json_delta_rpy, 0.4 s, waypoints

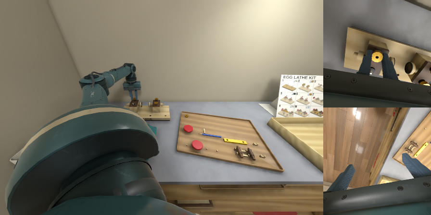R 479 -95 334, 0 0 -100, 0 100 0, 110. L 280 756 112, 0 0 -100, 88 -48 0, 23. Base. Head 57 34. Camera 77 74 497, 45 69 -57, 84 -54 0

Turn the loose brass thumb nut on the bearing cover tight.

{"left": {"position": {"x": 0.2, "y": 0.0, "z": 0.4}, "rotation": {"roll": -0.2, "pitch": 0.1, "yaw": 45.2}, "grip": 0.36}, "base": {"forward": 0.0, "left": -0.1, "turn_left": 0.0}}
